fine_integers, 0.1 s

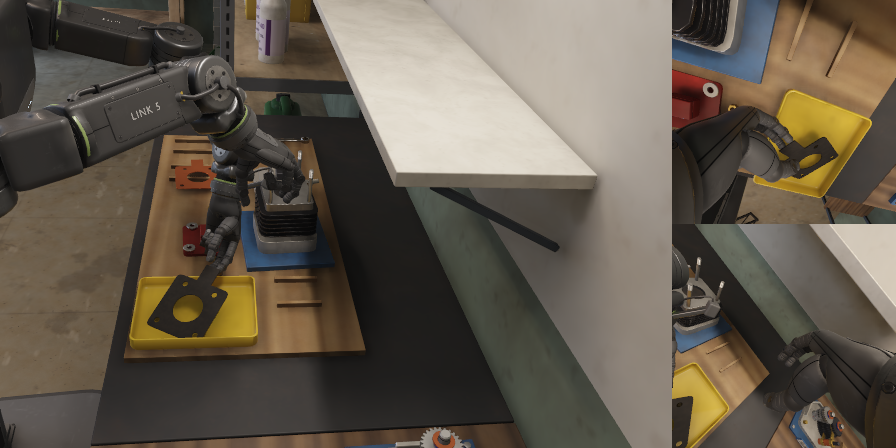R 490 -283 283, 0 0 -100, 98 20 0, 47, tips 13 10 104, 20 68 106, 6 69 105, -8 34 55, -18 33 50. L 423 -166 85, -46 -79 -41, -20 -35 91, 22, tips 12 -22 104, 20 -57 106, 5 -57 106, -8 -34 56, -18 -33 49. Base. Camera 370 -1063 751, 24 81 -54, 97 -22 10
49033,-28292,28348,-19846,-24350,9,4654,1262,952,10447,2038,6829,10556,562,6903,10549,-820,3394,5548,-1826,3272,4989,42252,-16609,8494,19366,-5232,-3400,2247,1246,-2193,10401,2040,-5678,10559,546,-5722,10563,-848,-3361,5563,-1832,-3250,4947,0,0,0

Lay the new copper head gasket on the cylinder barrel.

49024,-28269,28358,-19845,-24347,15,4703,1276,884,10442,2045,6881,10555,558,6908,10545,-820,3396,5561,-1796,3279,4920,43285,-15002,11517,19358,-5239,-3400,2196,1244,-2119,10410,2042,-5736,10556,540,-5728,10534,-860,-3370,5483,-1784,-3211,4892,-2,-5,-3
